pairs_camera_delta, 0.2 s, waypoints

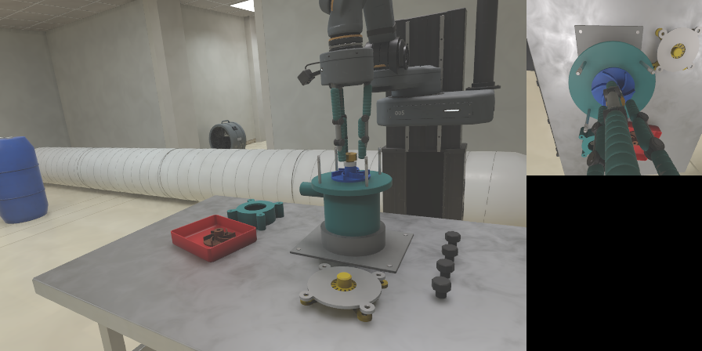R 178 -48 714, 10 97 24, 18 22 -96, 35. Camera 1104, -9 -97 -23

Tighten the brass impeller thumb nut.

position x=+0 y=+0 z=+0 rotation rx=+0.1 ry=+0.3 rz=+0.1
